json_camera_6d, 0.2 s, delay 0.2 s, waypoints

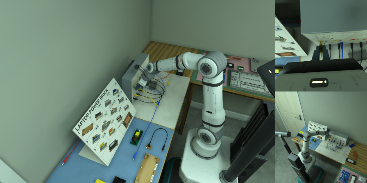R -3 -27 1239, -45 52 73, 36 -64 68, 10. Base. Camera 965, -1 -73 -68
{"arm": {"position": [-0.003, -0.027, 1.239], "rotation": [-0.816, -0.568, -0.105, 0.358, -0.640, 0.679], "gripper": 0.010}, "base": [0.000, 0.000, 0.000]}

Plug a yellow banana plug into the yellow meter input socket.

{"arm": {"position": [-0.012, -0.029, 1.241], "rotation": [-0.815, -0.569, -0.108, 0.357, -0.641, 0.680], "gripper": 0.000}, "base": [0.001, 0.000, 0.000]}
